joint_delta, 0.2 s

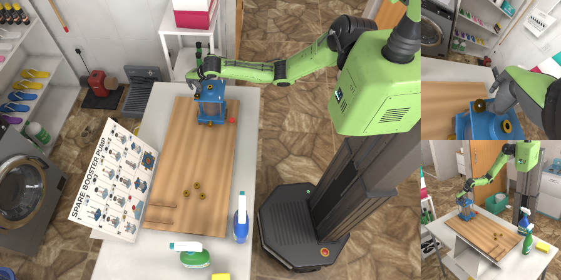R joints 17 27 91 -83 47, 543 -406 210, 0 0 -100, 66 -75 0, 11, tips 12 32 123, 15 72 126, 6 43 74, -10 41 66. Torso joints 909. Base. Camera 479 484 1169, 2 -54 -84, -100 7 -7

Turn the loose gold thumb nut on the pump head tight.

R490491520497491507t499492501i500499500m500500500r500500500
